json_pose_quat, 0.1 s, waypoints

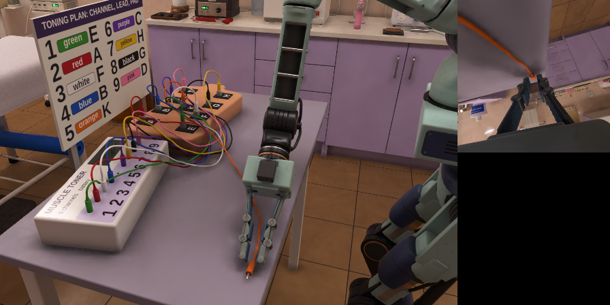R 333 455 29, -13 81 -57, -99 -15 2, 20. Base. Camera 133 965 549, 38 -78 -49, -90 -44 -1
{"arm": {"position": [0.333, 0.455, 0.029], "rotation": [0.296, -0.669, 0.581, 0.358], "gripper": 0.020}, "base": [0.000, 0.000, 0.000]}

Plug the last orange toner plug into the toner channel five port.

{"arm": {"position": [0.332, 0.460, 0.018], "rotation": [0.296, -0.671, 0.578, 0.357]}}
